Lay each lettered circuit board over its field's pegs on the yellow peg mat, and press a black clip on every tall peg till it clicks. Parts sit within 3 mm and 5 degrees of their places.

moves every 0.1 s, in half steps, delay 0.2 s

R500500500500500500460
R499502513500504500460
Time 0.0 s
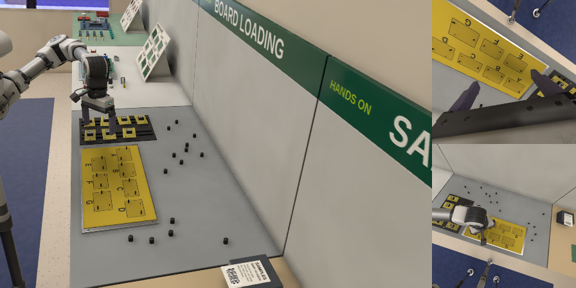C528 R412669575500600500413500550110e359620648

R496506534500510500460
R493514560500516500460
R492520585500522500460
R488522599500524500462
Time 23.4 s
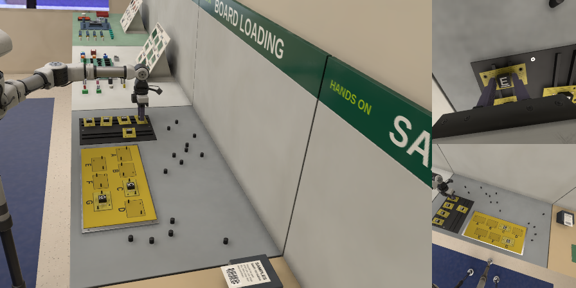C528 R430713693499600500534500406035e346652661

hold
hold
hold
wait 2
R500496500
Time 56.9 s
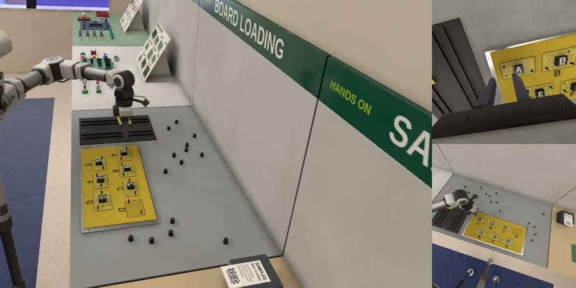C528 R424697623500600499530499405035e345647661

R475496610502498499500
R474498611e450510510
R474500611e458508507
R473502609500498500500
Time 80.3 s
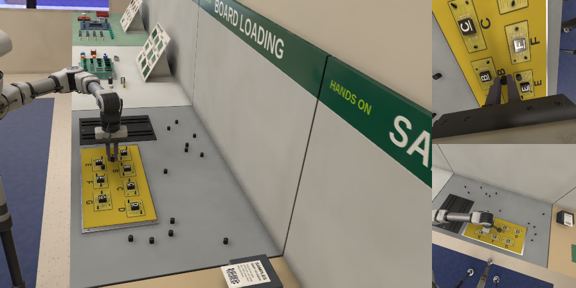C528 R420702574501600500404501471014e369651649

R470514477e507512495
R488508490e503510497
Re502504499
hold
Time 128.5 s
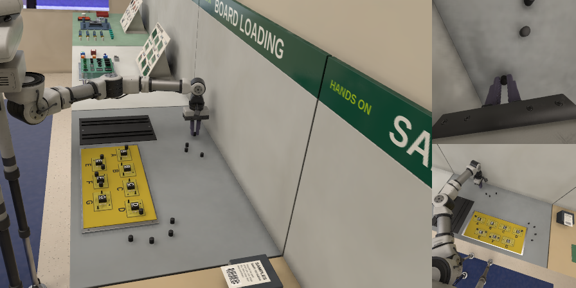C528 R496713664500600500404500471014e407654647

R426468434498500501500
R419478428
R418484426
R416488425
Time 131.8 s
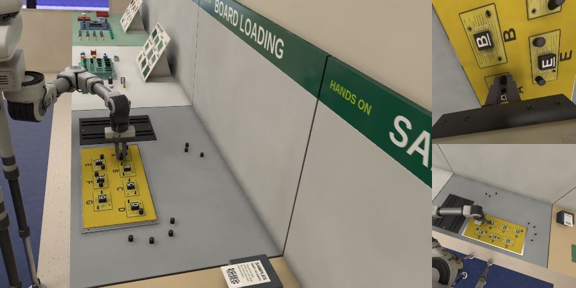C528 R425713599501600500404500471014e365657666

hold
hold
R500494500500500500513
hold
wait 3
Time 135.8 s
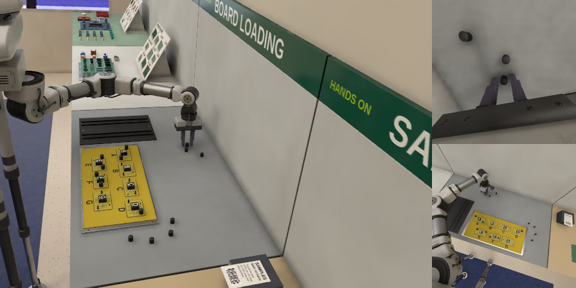C528 R489716641500600500404500471027e399656653

R500498500500500500473
hold
hold
hold
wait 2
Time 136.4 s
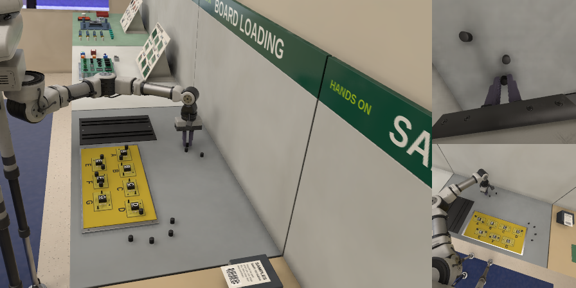C528 R489716641500600500404500471015e399656653

R500492500
R500474500
R490458491
R472452476
R450458459
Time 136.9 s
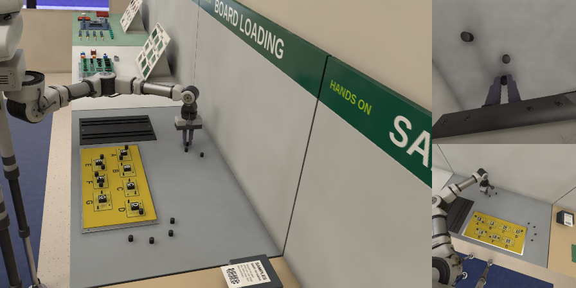C528 R489714641500600500404500471014e399655653

R434464446e456492525
R425474437
R421482434
R419486433
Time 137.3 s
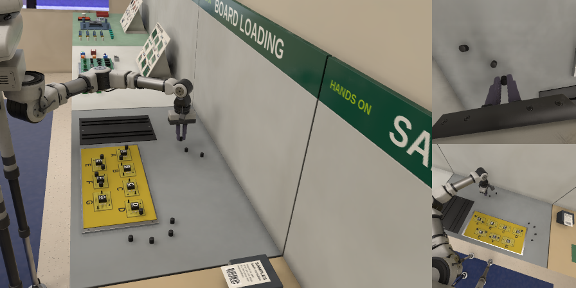C528 R480705633501600500404501471014e393651657

R418490431
R418494431
R420496430
R420498430
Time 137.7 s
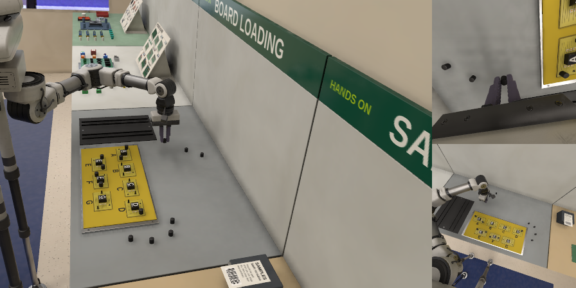C528 R464702619501600500404501471014e384650661

R420500430
R419502433e483510506
R418506431e489512504
R424508435
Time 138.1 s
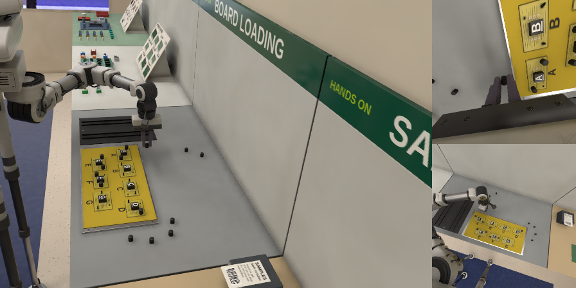C528 R447701605501600500404501471014e378649663

R436512443
R451510456
R465514470
R481512484
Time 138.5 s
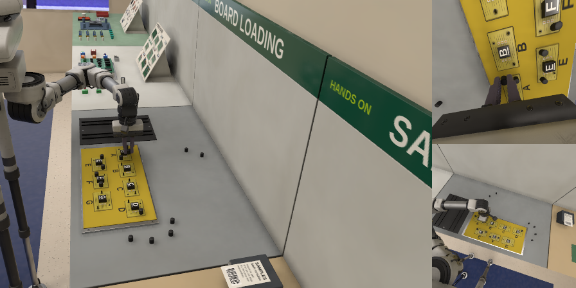C528 R432702592501600500404501471014e377651663

hold
hold
R500500500
hold
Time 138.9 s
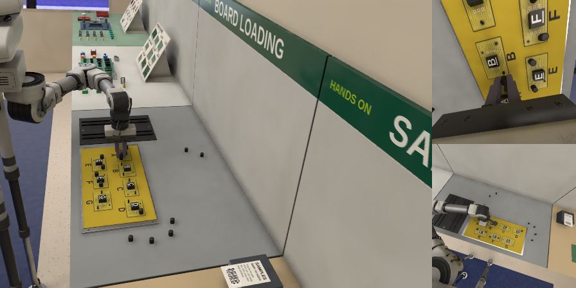C528 R427705588500600500404500471014e378651663

hold
R502514499
R502526499
R502532499
R500530500
R500528500
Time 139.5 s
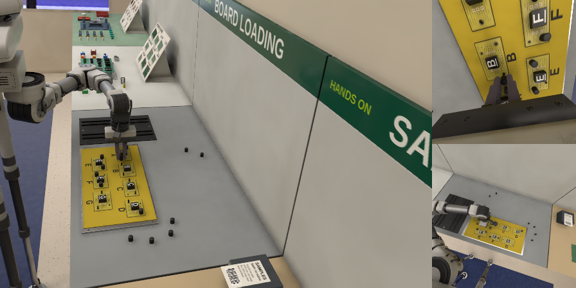C528 R427707588500600500404500471014e378653663

R500526500
R500518500
R500510500
R500502500
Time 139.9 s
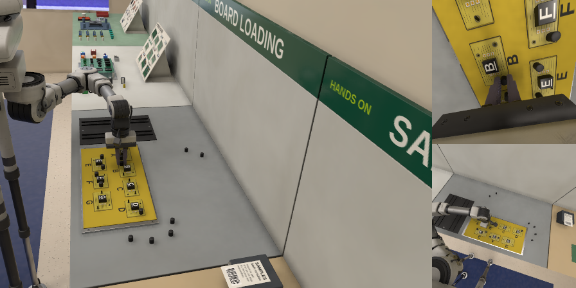C528 R427713588500600500404500471014e378655663

R500494500
R500492500
hold
hold
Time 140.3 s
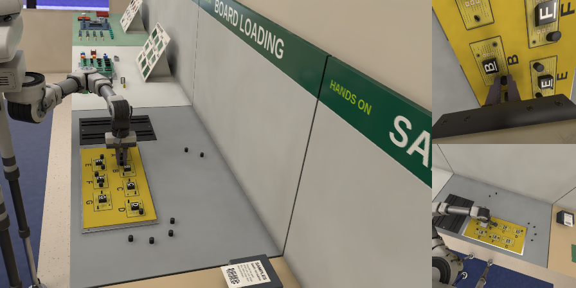C528 R427713588500600500404500471014e378655663

R500492500500500500513
hold
hold
hold
hold
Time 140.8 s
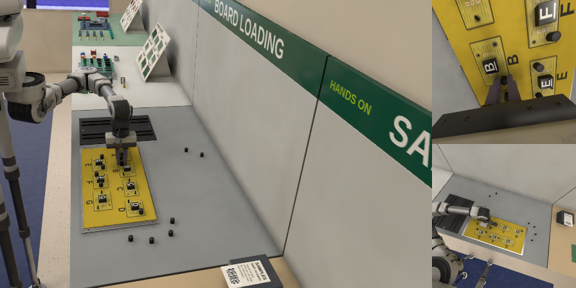C528 R427712588500600499404499471022e378655663

hold
R500492500
R500474500
R514464510
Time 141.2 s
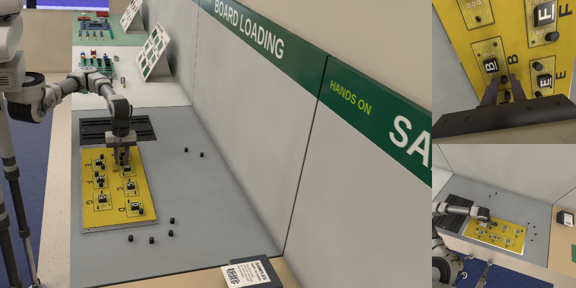C528 R427711588500600500404500471027e378655663

R538468526
R563478542
R580484553e513498495
R587490559e519500493
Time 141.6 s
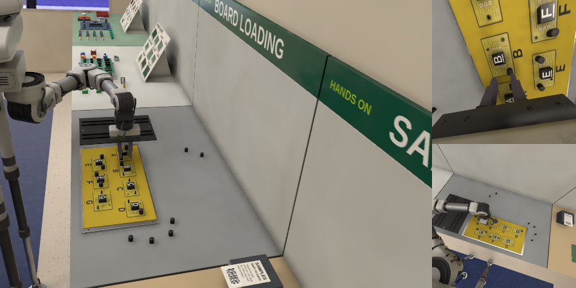C528 R432705591500600500404500471027e378651663

R590494562e522500491
R590498562e526498490
R590500562e528498489
R592500561e536502486
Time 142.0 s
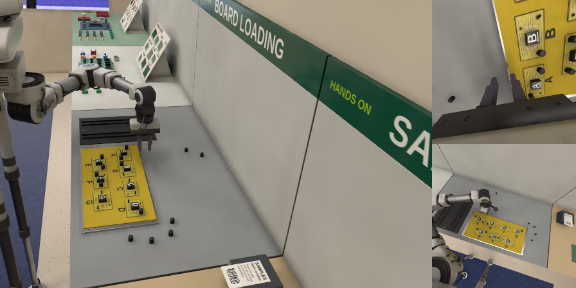C528 R450703604499600500404499471027e381651662

R592504561e540500481
R589508560e542498480
R590512562e546504476
R586508557
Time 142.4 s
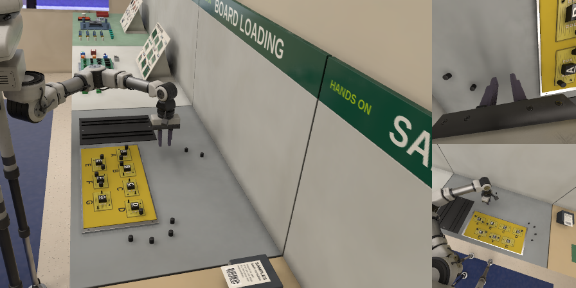C528 R469704616499600500404499471027e388651659

R574516549
R557518536
R537520524
R520514514
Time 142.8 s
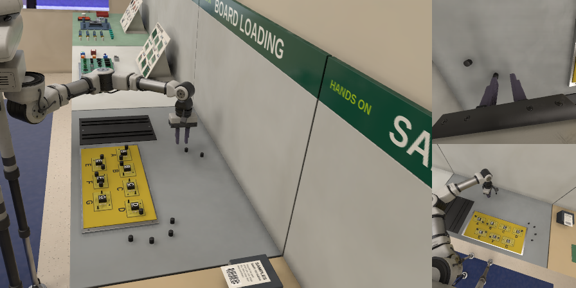C528 R485706627499600499404499471027e398651654

hold
hold
hold
R500502500
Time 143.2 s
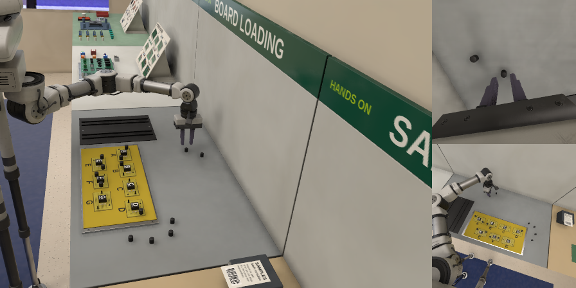C528 R488708630499600500404499471027e401652652

hold
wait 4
R501498497
hold
hold
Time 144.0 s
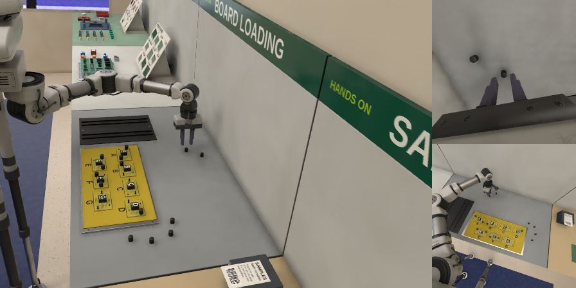C528 R488709630500600500404500471027e401653652

hold
R500520500
R500538500
R500542500
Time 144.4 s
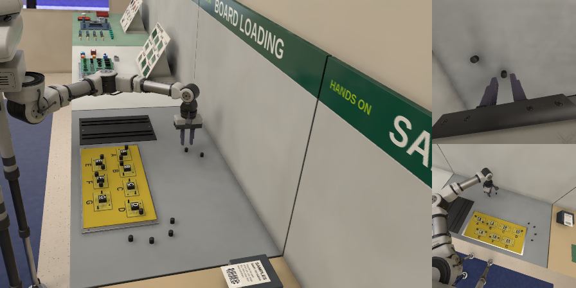C528 R489709630500600500404500471027e401652652

R501530502
R500516500
R500506500
hold
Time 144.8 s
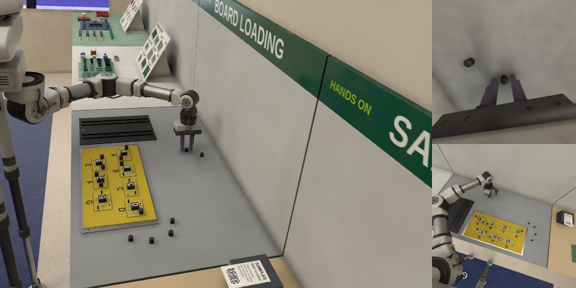C528 R489716630500600500404500471027e401656651

hold
R500500500500500500473
hold
hold
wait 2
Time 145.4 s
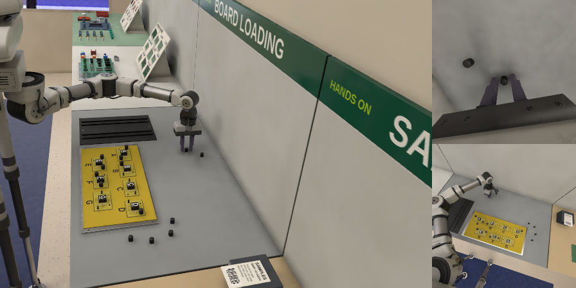C528 R489716630500600500404500471022e401656651

hold
R500490500
R500474500
R490458491
R475452473
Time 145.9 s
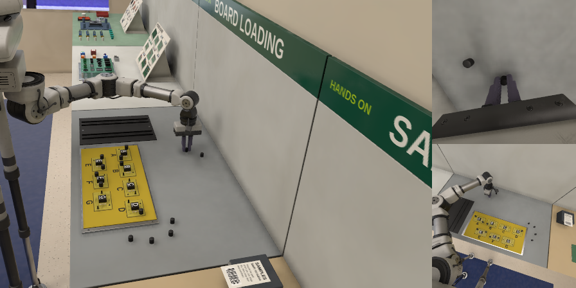C528 R489716630500600500404500471014e401656651

R455456455
R440464439
R432474429
R428480425e475496514
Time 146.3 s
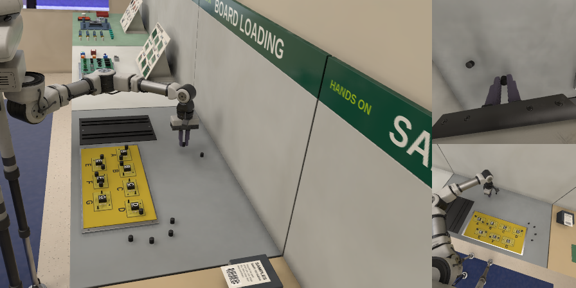C528 R484707625500600500404500471014e399651653

R426486423e477502513
R426490423
R426492423
R425498421
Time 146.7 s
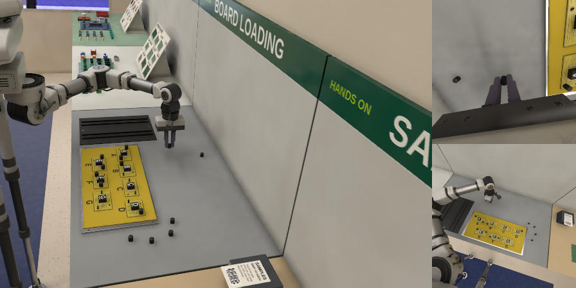C528 R470703610500600500404500471014e393650657

R425498421
R426500423
R426502423
R428504423
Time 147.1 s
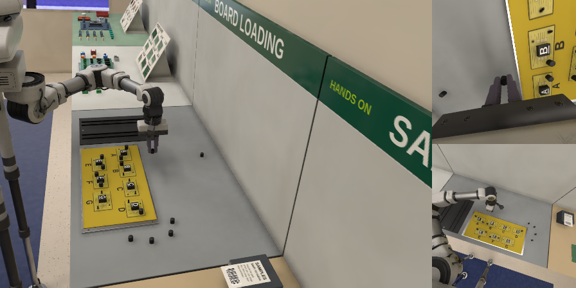C528 R455701594500600500404500471014e391649658

R432508428e523506487
R440512437e525512486
R454512453e521510488
R471512468
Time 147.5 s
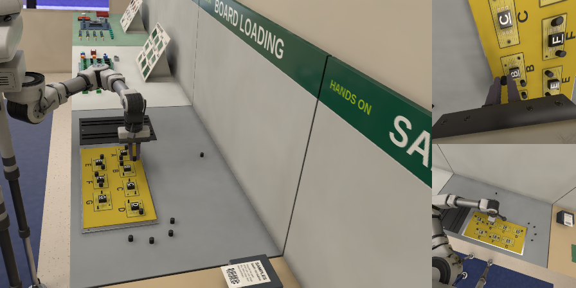C528 R440702579500600500404500471014e394649656

R482512481
hold
hold
hold
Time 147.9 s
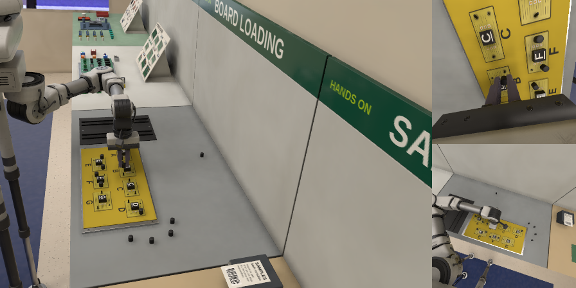C528 R433704571500600500404500471014e397650654

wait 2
R502514499
R502530499
R502536499
R500530500
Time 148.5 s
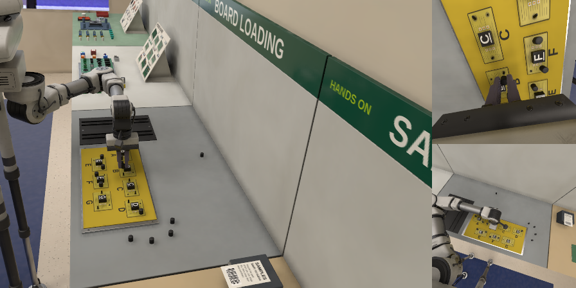C528 R433705571500600500404500471014e397651654

R500528500
R500526500
R500518500
R500510500
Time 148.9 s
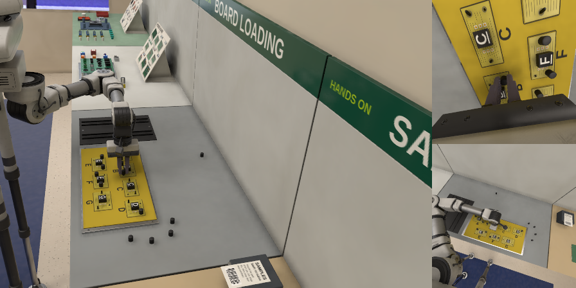C528 R433712571499600500404499471014e398654654

R500502500500500500500
R500494500
hold
R500492500
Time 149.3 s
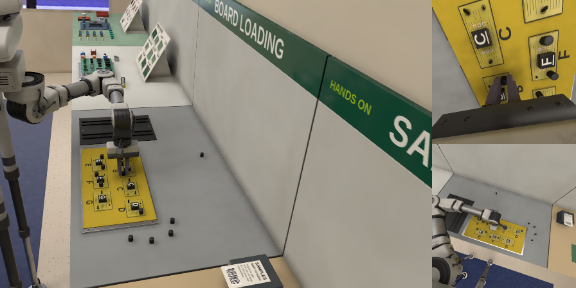C528 R433713571500600500404500471014e397654654

hold
hold
R500492500500500500514
hold
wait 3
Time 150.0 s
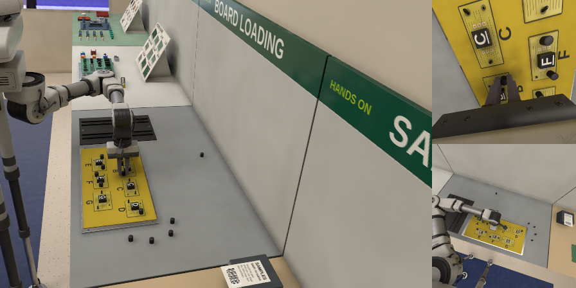C528 R433713571500600500404500471014e397654654

hold
R500492500
R500476500
R514466510
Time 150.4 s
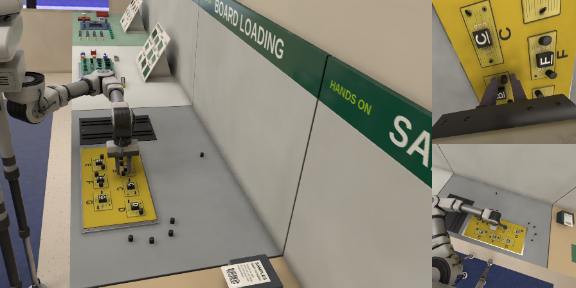C528 R433712571500600500404500471028e397653654

R540468527
R567476547
R584484558
R591490564
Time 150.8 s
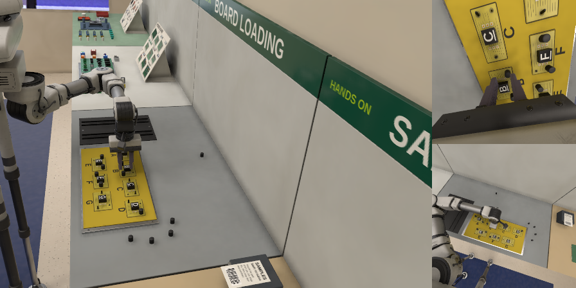C528 R436706573500600500404500471028e397651654

R593494565e504506499
R593496565
R593498563
R593500563
